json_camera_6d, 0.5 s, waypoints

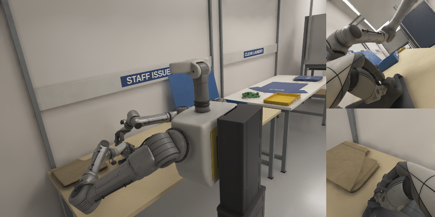R -300 261 1430, -7 99 -15, -73 5 68, 0, tips 18 48 132, 24 60 135, 7 59 135, -11 54 131. L -190 296 1342, 52 55 65, -46 82 -33, 0, tips 18 -46 132, 26 -61 135, 6 -63 136, -11 -56 131. Base. Camera 1549, -11 -95 -29
{"right": {"position": [-0.300, 0.261, 1.430], "rotation": [-0.683, -0.155, -0.714, -0.727, 0.051, 0.685], "gripper": 0.000, "thumb": [0.018, 0.048, 0.132], "index": [0.024, 0.060, 0.135], "middle": [0.007, 0.059, 0.135], "ring": [-0.011, 0.054, 0.131]}, "left": {"position": [-0.190, 0.296, 1.342], "rotation": [0.721, 0.124, -0.682, -0.457, 0.824, -0.334], "gripper": 0.000, "thumb": [0.018, -0.046, 0.132], "index": [0.026, -0.061, 0.135], "middle": [0.006, -0.063, 0.136], "ring": [-0.011, -0.056, 0.131]}, "base": [0.000, 0.000, 0.000]}

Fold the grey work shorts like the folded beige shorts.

{"right": {"position": [-0.304, 0.271, 1.429], "rotation": [-0.686, -0.157, -0.711, -0.724, 0.053, 0.687], "gripper": 0.000, "thumb": [0.020, 0.069, 0.122], "index": [0.023, 0.046, 0.129], "middle": [0.006, 0.053, 0.132], "ring": [-0.011, 0.054, 0.131]}, "left": {"position": [-0.193, 0.304, 1.342], "rotation": [0.721, 0.127, -0.681, -0.455, 0.828, -0.327], "gripper": 0.000, "thumb": [0.020, -0.068, 0.122], "index": [0.022, -0.045, 0.129], "middle": [0.006, -0.053, 0.132], "ring": [-0.011, -0.057, 0.131]}, "base": [0.000, 0.000, 0.000]}
